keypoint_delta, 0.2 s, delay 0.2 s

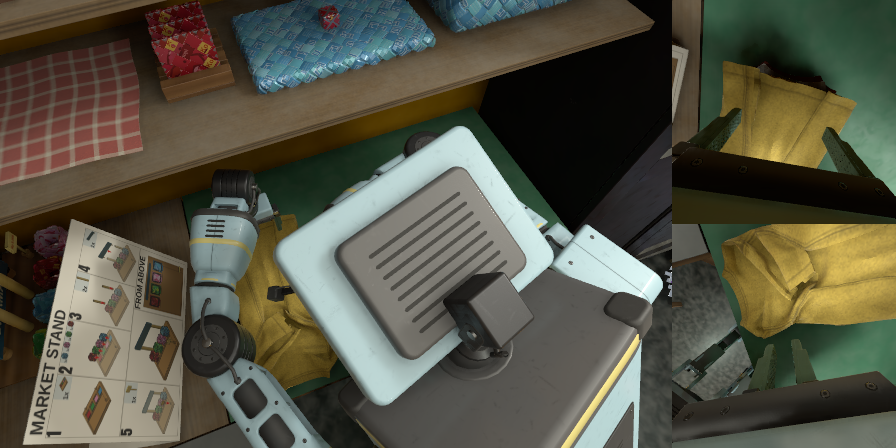R -64 843 290, -7 100 -2, -35 -1 93, 22. L -230 862 497, -2 100 6, 92 -1 39, 110. Base. Camera 980, -3 86 52, 100 4 0

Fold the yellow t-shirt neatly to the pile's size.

R500500500500500500500500500 L500504505502501497498500506 B500500500
